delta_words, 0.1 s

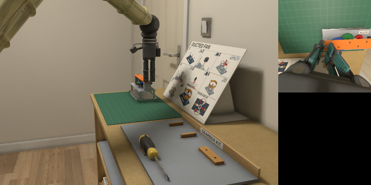R 43 244 1200, 0 100 0, 7 0 100, 15. Base. Camera 360, 0 25 97, 100 1 0

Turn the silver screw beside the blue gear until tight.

R left 2 away 5 ccw 29 B500500500
